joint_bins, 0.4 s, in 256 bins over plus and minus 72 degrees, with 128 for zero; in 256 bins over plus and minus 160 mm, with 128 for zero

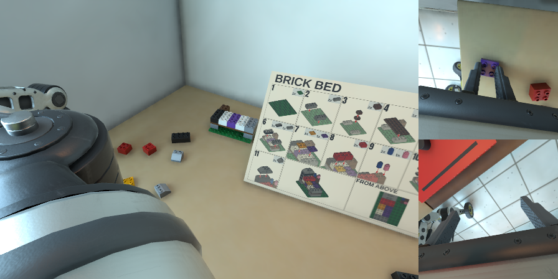R joints 91 1 81 87 89 99 92, 378 -530 184, 0 0 -100, 0 -100 0, 110. L joints 86 137 -110 96 91 -67 62, 29 631 24, 0 0 -100, 97 24 0, 25. Torso joints 345. Base. Head 54 40. Camera 89 69 467, 44 62 -65, 81 -58 0

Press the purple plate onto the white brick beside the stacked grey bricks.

128 128 128 128 128 128 128 255 124 115 140 139 127 120 156 0 128 128 128 128 128 128
